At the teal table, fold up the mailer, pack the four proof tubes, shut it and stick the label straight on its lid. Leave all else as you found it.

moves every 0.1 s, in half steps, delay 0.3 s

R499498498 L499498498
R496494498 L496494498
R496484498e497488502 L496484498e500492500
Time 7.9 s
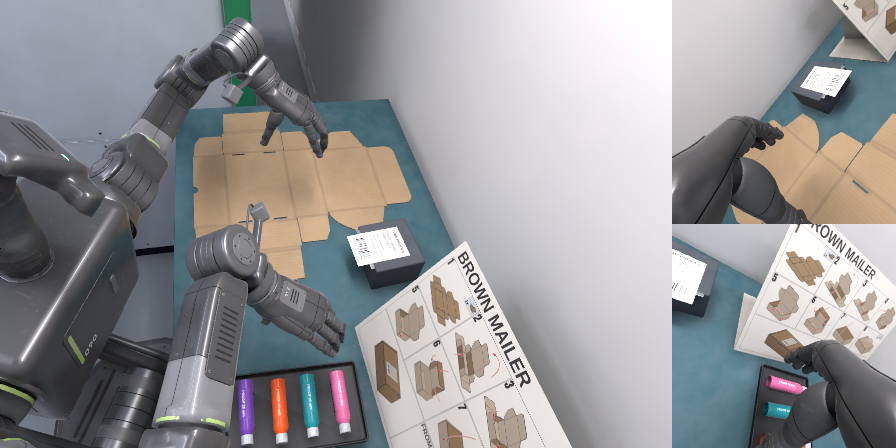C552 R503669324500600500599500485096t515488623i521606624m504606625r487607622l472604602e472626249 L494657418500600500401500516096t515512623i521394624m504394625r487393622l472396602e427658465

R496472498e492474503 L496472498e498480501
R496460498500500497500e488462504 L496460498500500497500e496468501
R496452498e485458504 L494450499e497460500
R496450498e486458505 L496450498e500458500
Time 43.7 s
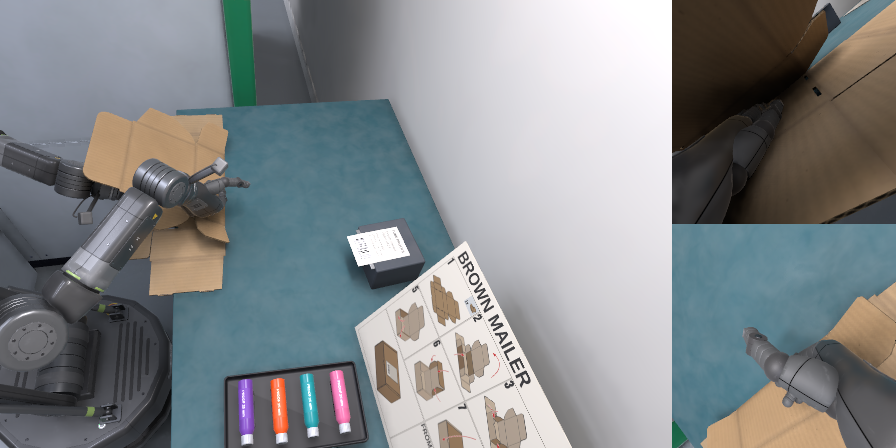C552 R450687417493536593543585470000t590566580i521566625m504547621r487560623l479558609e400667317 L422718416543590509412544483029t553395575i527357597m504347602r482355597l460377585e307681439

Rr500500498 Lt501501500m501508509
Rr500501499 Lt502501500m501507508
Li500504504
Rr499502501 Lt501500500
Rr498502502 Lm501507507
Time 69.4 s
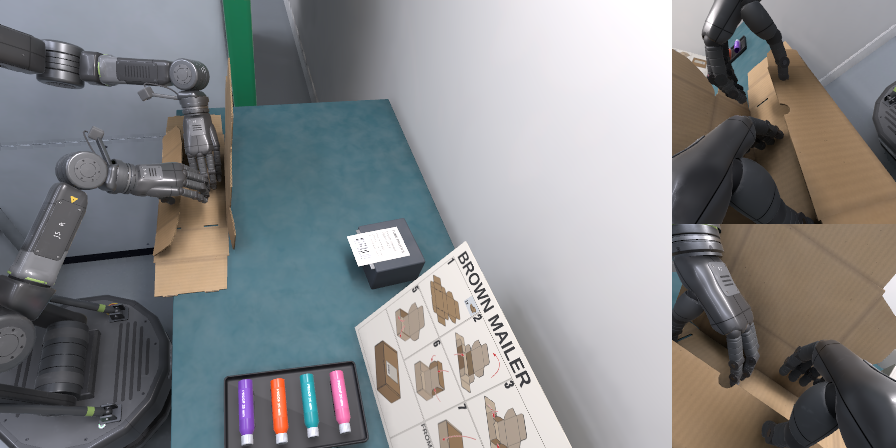C552 R436688408525594523591469529058t515511624i521584625m504585625r487585621l472587609e381678318 L436701438502600498475502597096t516509623i521394624m503392626r487393621l472397603e358658473

Lm504505501
Rt501514500
Lm504505501
Rt501515500 Lm504506501
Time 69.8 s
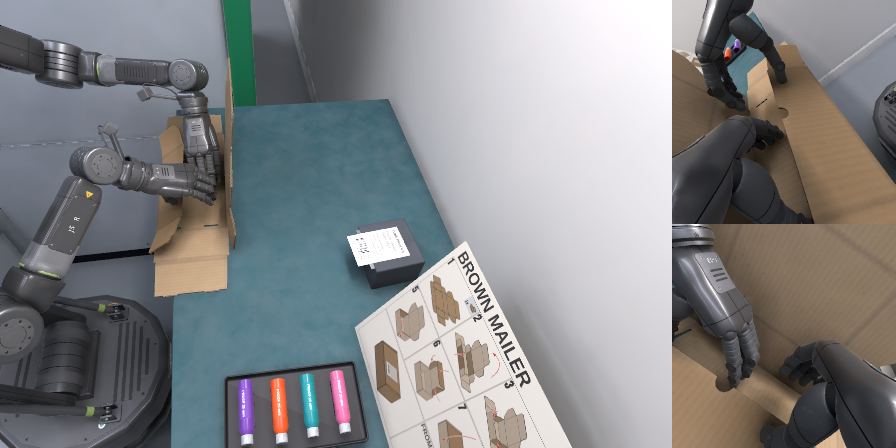C552 R439690408515597520593480529063t515506624i521584625m504585625r487585621l472587609e384676321 L436701438502600498475502597096t515509623i521394624m503392625r487393621l472397603e358658473

Rt501516500
Lm503506502
Rt500517500 Lt501498501
hold
Rt500518500
Lt501499500m502506502
Rt501519500
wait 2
Rt501519499
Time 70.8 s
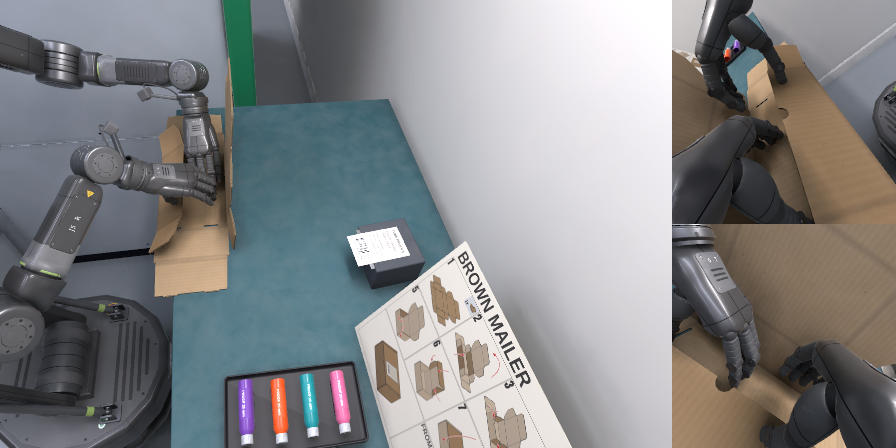C552 R439690408514597520594481530062t515507624i521584625m504585625r487585621l473587609e384676322 L436701438502600498475502597096t515509623i521394624m505393625r487393621l472397603e358658473

Rt501520499
Lm501507502
hold
Rt501521498
hold
hold
Rt501521498
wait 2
Rt501521498
hold
Lm502507501
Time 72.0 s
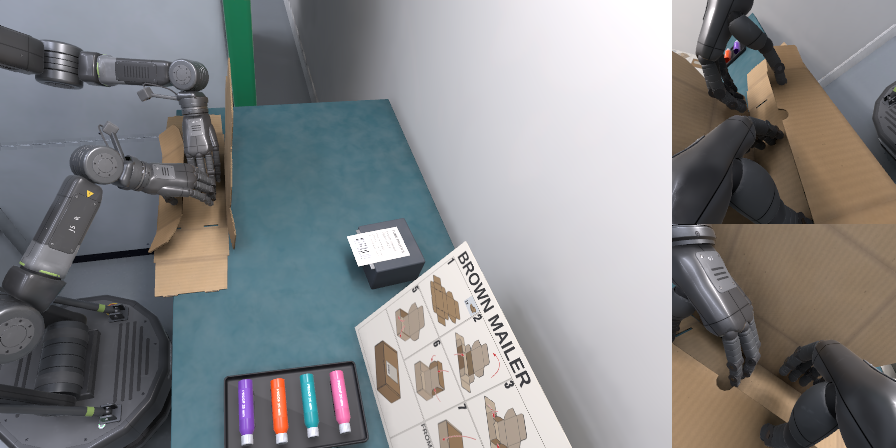C552 R438690408514597520594481530061t515508624i521584625m504585625r487585621l472587609e384676322 L436701438502600498476502597096t515509623i521394624m504393625r487393621l472397603e358658473

Rt501521498
Rt501521498
hold
Lm502506502
Rt501519498
hold
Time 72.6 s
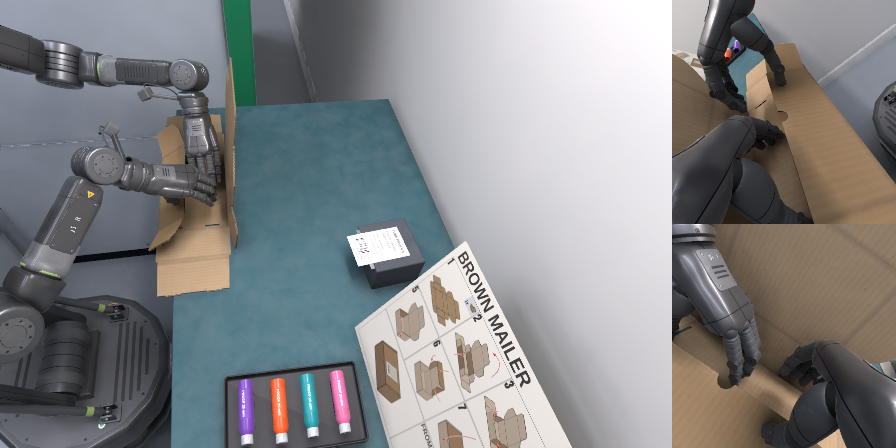C552 R439690408514597520594480529059t515510624i521584625m504585625r487585621l473587609e384676322 L436701438502600498476502597096t516509623i521394624m504394625r487393621l472397603e358658473

hold
hold
Rt501518499
hold
Lm502505502
Rt501517499
hold
hold
hold
Rt501516499
hold
Lm503505501
hold
hold
Rt501515499
hold
hold
hold
Rt501514499
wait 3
Lt500499500
Rt500514499
hold
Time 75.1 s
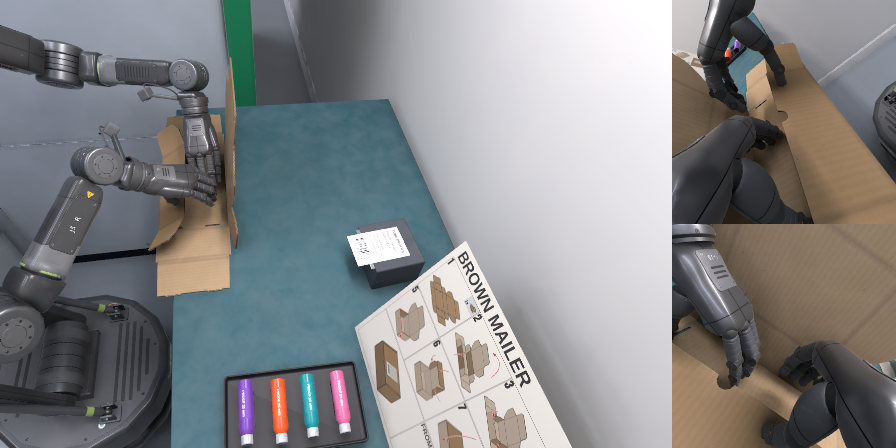C552 R439690408514597520593480529059t515510624i521584625m504585625r487585621l472587609e384676322 L436701438502600498475502597096t516509623i521394624m504394625r487393621l472397603e358658473

Rt500513499 Lt500498500
hold
hold
hold
Lt500498501
Rt501513500
hold
hold
hold
Rt500513500
hold
hold
Lt500499500m502504502
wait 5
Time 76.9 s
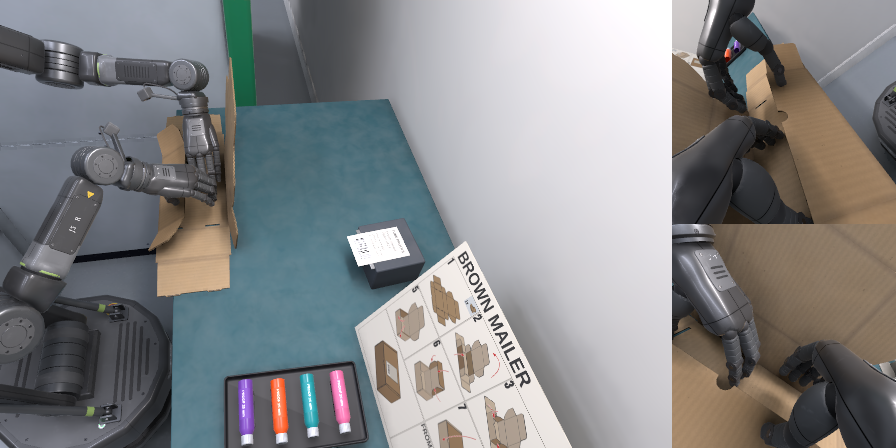C552 R439690408515597520593480529060t515509625i521584625m504585625r487585621l473587609e384676322 L436701438502600498475502597096t516509623i521394624m504394625r487393621l472397603e358658473

Rt500512500
hold
hold
hold
hold
Rt500512499
hold
Lm503505501
hold
hold
hold
hold
hold
hold
hold
hold
hold
hold
hold
hold
hold
hold
hold
Rt501512500
hold
hold
hold
hold
Rt500512500 Lm502504502
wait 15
Lm503505501
hold
hold
hold
Rt500511500
hold
hold
hold
hold
hold
Lm502505501
hold
hold
hold
hold
Lm502505502
hold
hold
hold
hold
hold
hold
hold
hold
Rt500512500
Lm503505502
hold
hold
hold
hold
hold
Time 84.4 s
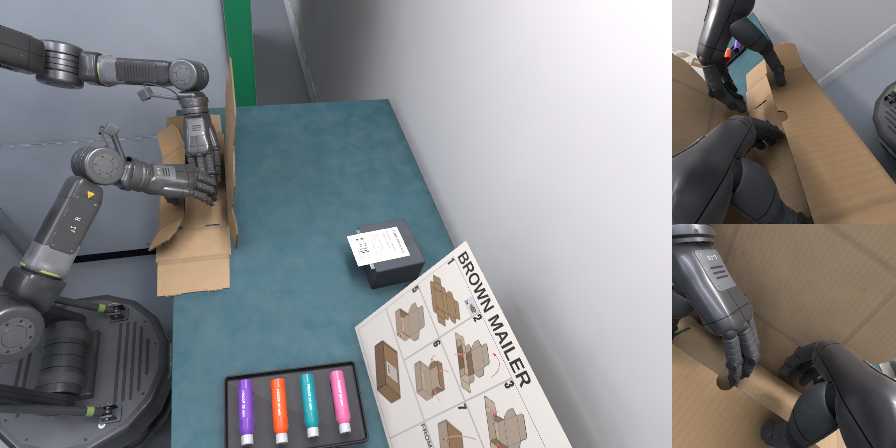C552 R439690408515597520593480529060t515509625i521584625m504585625r487585621l473587609e384676322 L436701438502600498475502597096t516509623i521394624m504393625r487393621l472397603e358658473

hold
hold
hold
hold
Rt500511500
hold
Lm502504501
hold
hold
hold
hold
hold
Lt501499500
hold
hold
hold
hold
hold
Rt500511499
hold
hold
hold
Lt500499500
hold
hold
Rt500512500
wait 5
Rt501512501
hold
hold
R510524494
Rt500512499
hold
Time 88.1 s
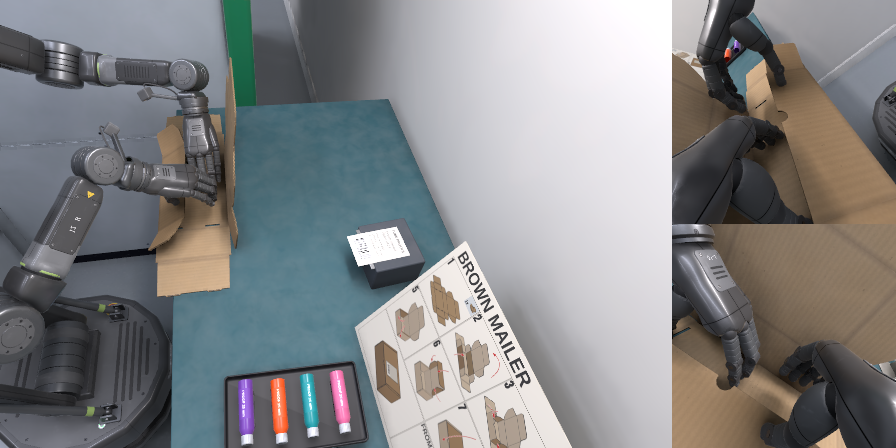C552 R439690408515597520593480529060t515509625i521584625m504585625r487585621l472587609e384676322 L436701438502600498475502597096t515509623i521394624m504394625r487393621l472397603e358658473

Rt500511499 Lt501499500
hold
Lm503505502
hold
hold
hold
hold
hold
hold
hold
hold
hold
hold
Rt500510500 Lm502504501
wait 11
R490496488505498477500t499506500i500504500m500504500r500504500l500503500
R471470483513490460500t499499501i500510500m500509500r500509500l500508498
R454458484517480453500t498490501i500513500m500514500r500512500l500511496
R446460486518470457500t498483499i500516499m500517500r500513500l500512495e478506415 Lm501505502
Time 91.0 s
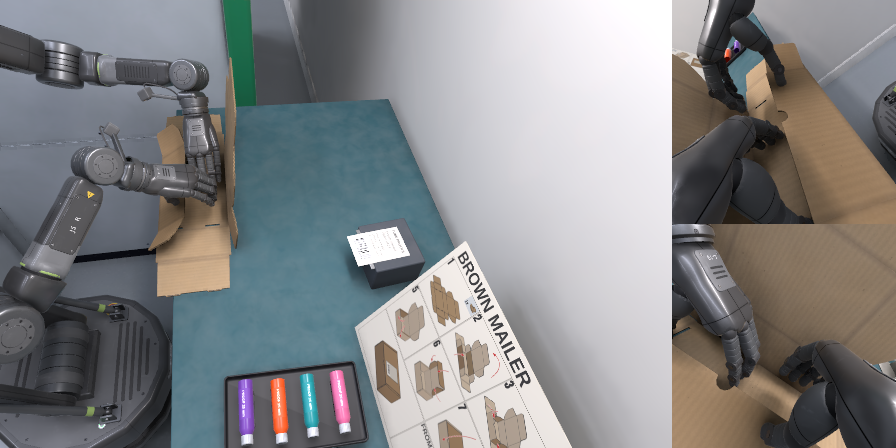C552 R439690408515597520593480529060t515509624i521584625m504585625r487585621l472587609e384676322 L436701438502600498475502597096t516509622i521394624m504394625r487393621l472397603e358658473

R443476489518466463500t500484498i500512499m500513500r500513500l500510495e481500410
R445488490517468469500t501489498i500507499 Lt499499500
R453498490513484480500t501493499
R468504489506504493500t500495499
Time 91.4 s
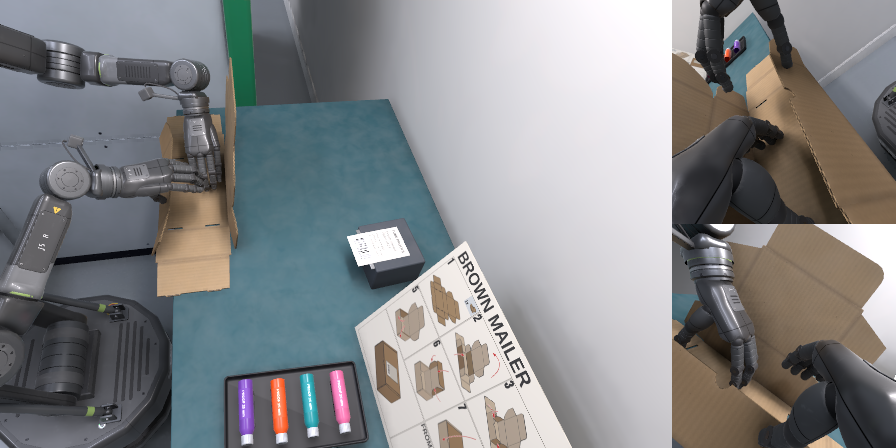C552 R432682407537587533580453537083t514501625i521599625m504599626r487598622l472599605e378679309 L436701438502600498476502597096t517509622i521394624m505393625r487393621l472397603e358658473

R482510490499526506500
R494514490495542513500
R500516492492548519500 Lm501504502
R502514490492546519500e456512578
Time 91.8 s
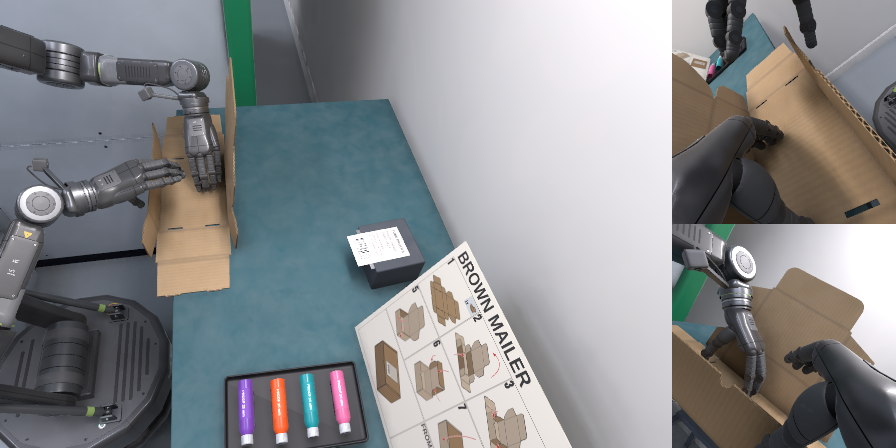C552 R422680405544578544567438541096t515489623i521606624m504606626r487606622l472605602e372680298 L436701438502600498476503597096t516509622i521394624m505394625r487393621l472397603e358658473

R502508492493532513500
Lt499499500m500504501
hold
hold
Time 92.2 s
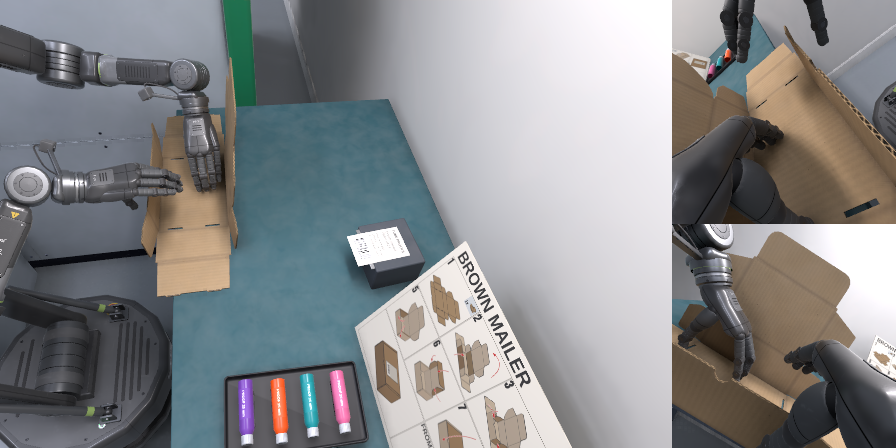C552 R422683403546585527583448521096t515488623i521606624m504606626r487607622l472605602e361684312 L436701438502600498476503597096t516509622i521394624m504394626r487393621l472397603e358658473

hold
R513514458500504502500
R525528415499508504500
R533536390499512504500e494494406
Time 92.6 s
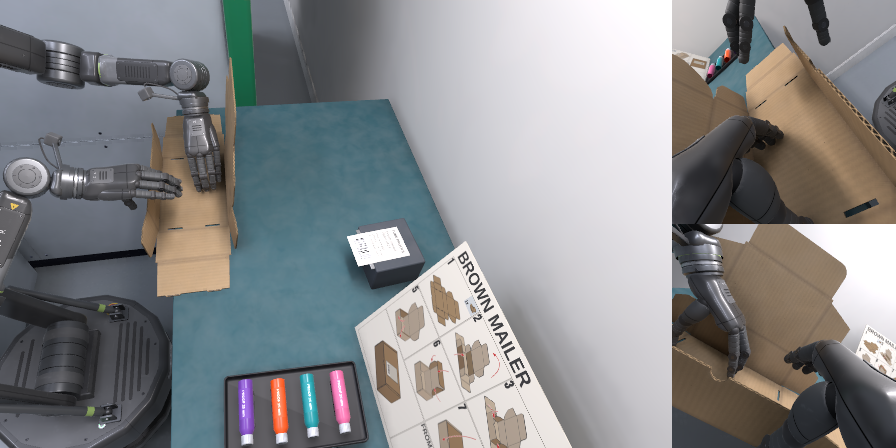C552 R422684402546586523585450517096t515488623i521606624m504606626r487607622l472605602e360684315 L436701438502600498476502597096t516509622i521394624m504394625r487393621l472397603e358658473

R535534397502512502500e499488414 Lm501505502
R548526425502516500500
R561516456504520499500
R572506489507526497500
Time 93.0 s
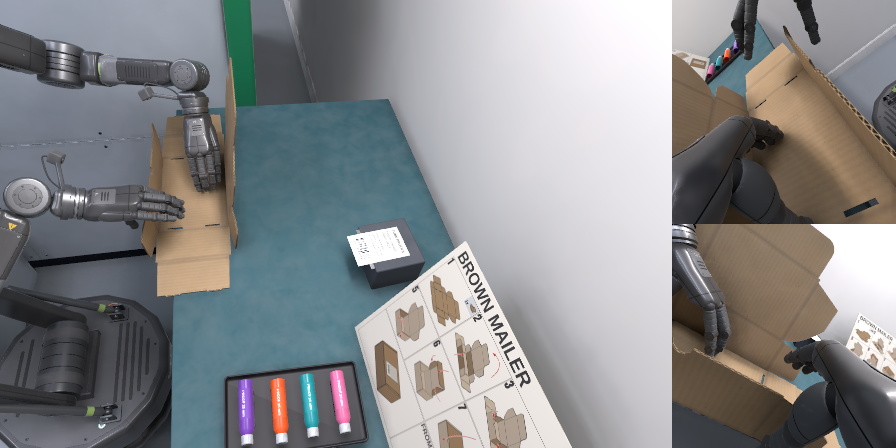C552 R424688392545587521586452514096t515488623i521606624m504606626r487607622l472605602e358684304 L436701438502600498476502597096t516508622i521394624m504393625r487393621l472397603e358658473

R577502513511528498500
R574502535516526500500e530504576
R567504540520520504500t501502501e548496562 Lm501503501
R549504509519504517500e564486500
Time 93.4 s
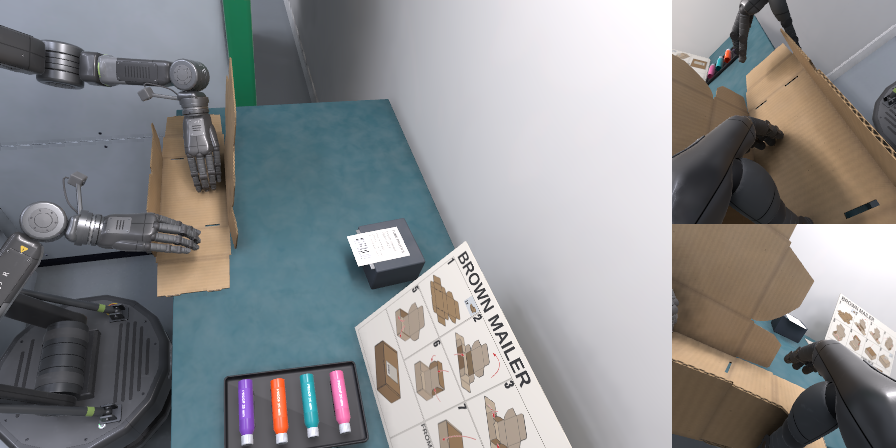C552 R437692378548586517587451500096t515487623i521606624m504606626r487607622l472605602e360683300 L436701438502600498476503597096t515508622i521394624m504394625r487393621l472397603e358658473

R531504470518486531500e563478438
R521504443518472541500t502503501e554472405
R519502441517464545500e552464403
R528502457516462547500t501501501e563454420
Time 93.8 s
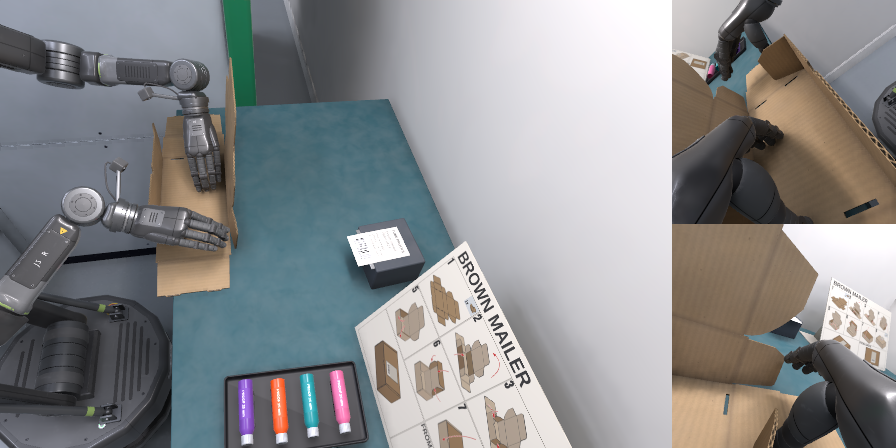C552 R449693384546586521588457483096t514487622i521606624m504606626r487607622l472605602e369682309 L436701438502600498476502597096t516508622i521394624m504394625r487393621l472397603e358658473

R541502474516462547500t499499500
R547502492514462546500 Lm501503502
R546502504513462542500
R525502526508464528500
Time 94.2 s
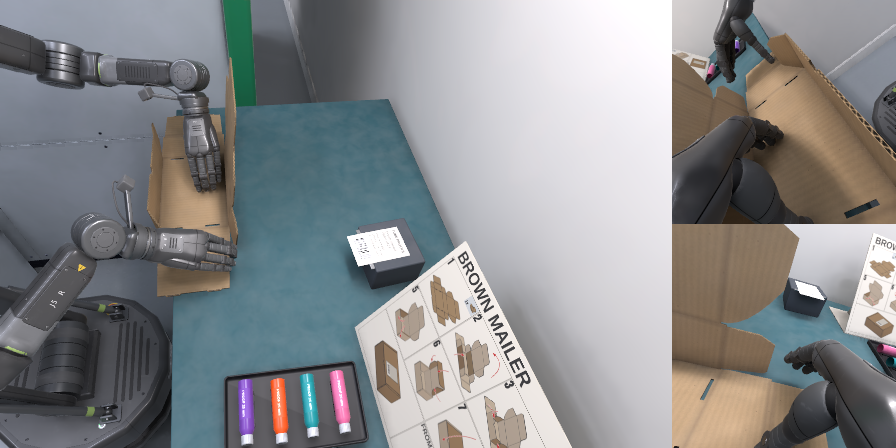C552 R452694374513592538599486501096t516489624i521606624m504606626r487607622l472605602e380675291 L436701438502600498476502597096t516508622i521394624m504394625r487393621l472397603e358658473

R495506542503466513500
R458508534498472502500
R434506510494480492500
R420506501489486487500 Lm500502501
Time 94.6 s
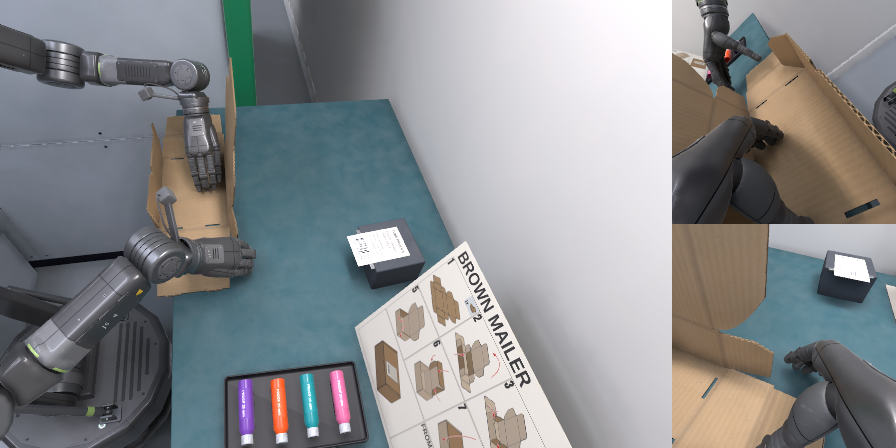C552 R459695375477587544596512526096t515488623i521606624m504606626r487607622l472605602e395666289 L436701438502600498476503597096t516508622i521394624m505394625r487393621l472397603e358658473

R420506509483490484500
R435506526475498482500 Lm500502501
R454506543470508477500
R481506557468520477500
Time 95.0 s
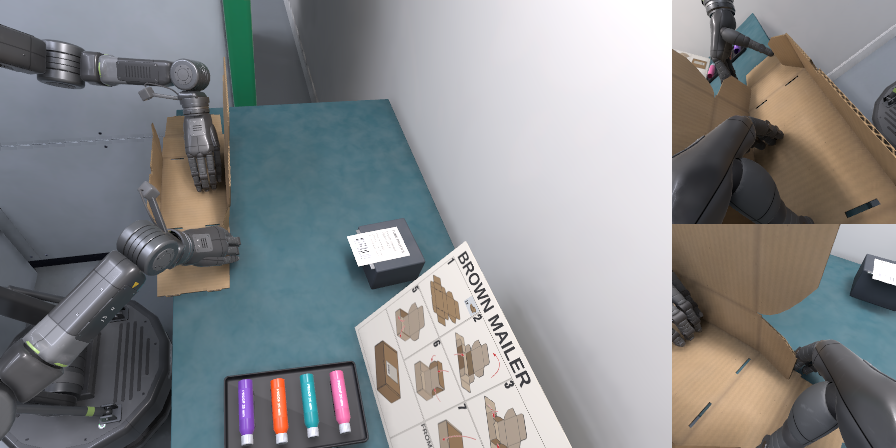C552 R448696379474589537591510540096t515488623i521606624m504606626r487607622l472605602e394667288 L436701438502600498476503597096t516508622i521394624m505394625r487393621l472397603e358658473

R502508566470528477500
R511506570477528485500e521504607
R506504573482522490500e525492600
R500502574487512495500t501500500e521488591
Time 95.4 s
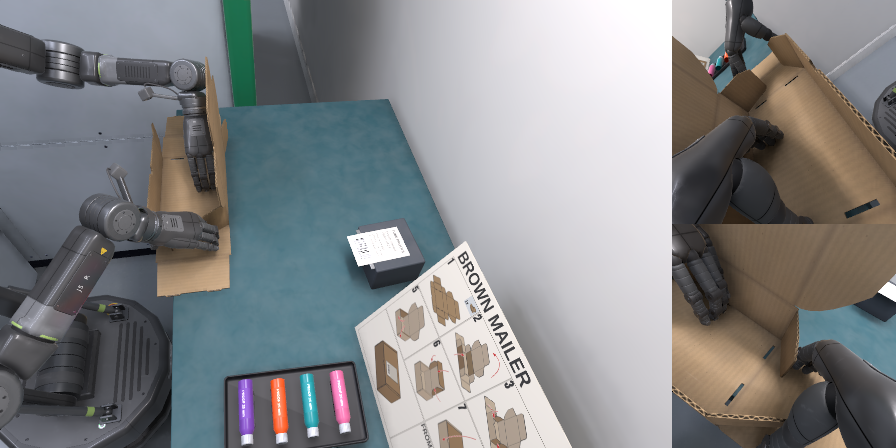C552 R438698385489597520594504534096t515488623i521606624m504606626r487607622l472605602e391671297 L436701438502600498476502597096t516508622i521394624m504394625r487393621l472397603e358658473

R492502572490504498500 Lm500501501
R493502552t507500501i503502500
R497500524t508497500i502503499
Rt506497500i502503499 Lm500499501
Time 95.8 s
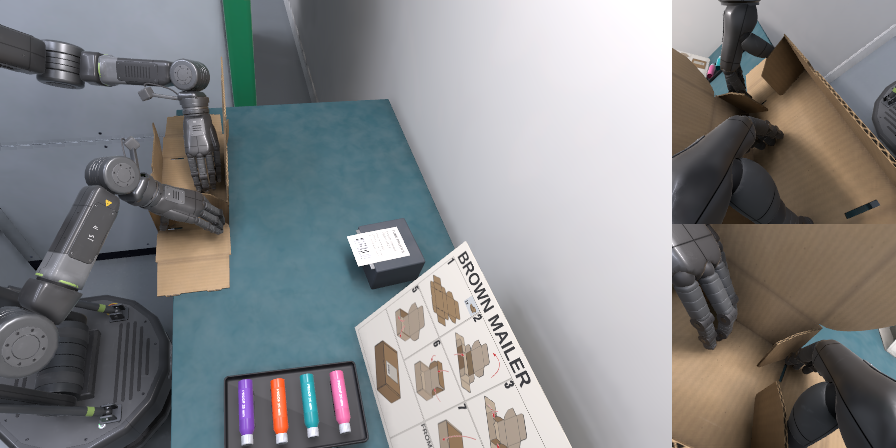C552 R440699398499600507598500519096t509488622i519604625m504606626r487607622l472605602e395671316 L436701438502600498476502597096t515508622i521394624m504395625r487393621l472397603e358658473

hold
hold
R508498465502500500500i500502499
R513496431506500501500t500498499 Lt501501500m500499501
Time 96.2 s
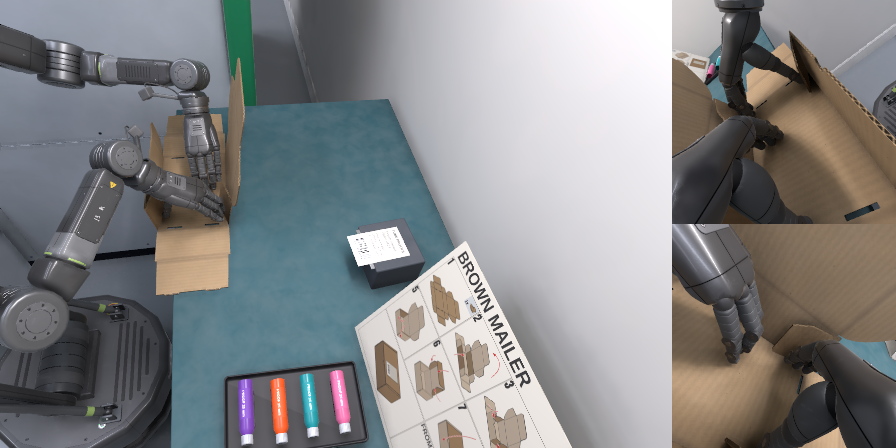C552 R439699405499600505598500519096t516489623i522605624m504606626r487607622l472605602e395670323 L436701438502600498476502597096t515507622i521394624m504395625r487393621l472397603e358658473

R516492409509500498500 Lt501501500m500499501
R512484410510500494500t498498500e492502406
R507474415510500490500t498500501i499499501 Lm499498501
R502468425511500486500
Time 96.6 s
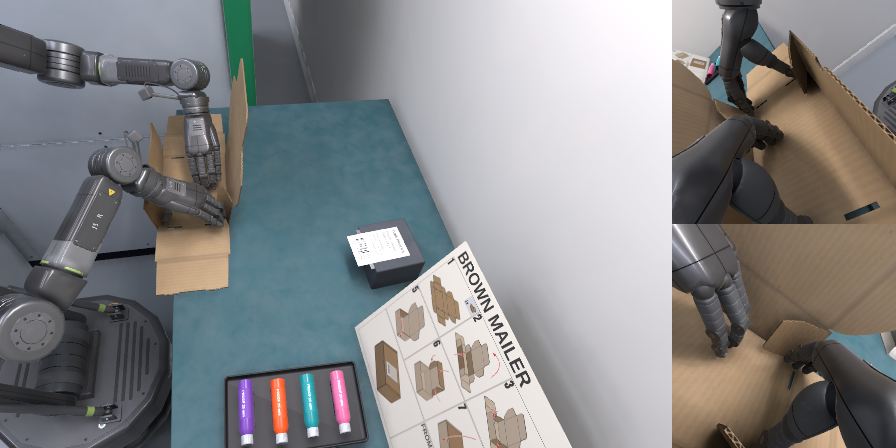C552 R440699401499600506598500519096t519488623i522606624m504606626r487607622l472605602e395671317 L436701438502600498476502597096t515507622i521394624m504394625r487393621l472397603e358658473

R501478451508498490500t499501500
hold
R502498498500500500500 Lm500497501
hold
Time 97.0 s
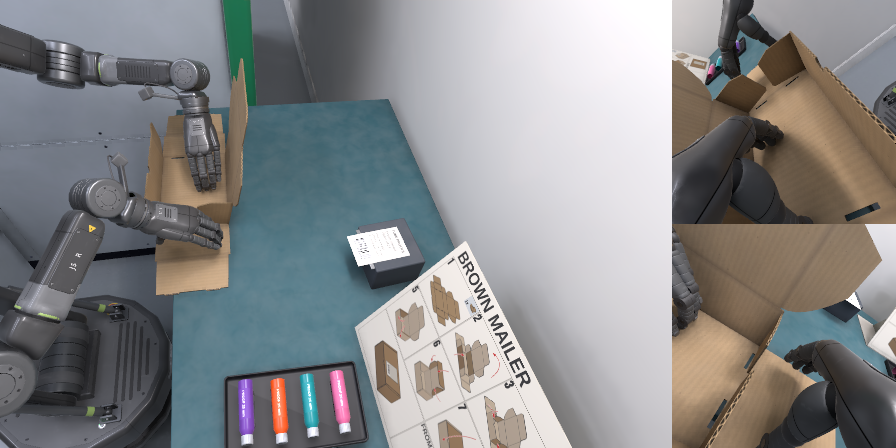C552 R442694382506599514598492519096t516486622i521607624m504606626r487607622l472605602e392671298 L436701438502600498476503597096t515508622i521394624m504395625r487393621l472397603e358658473

Lm500496500
hold
hold
R524462483511502515500
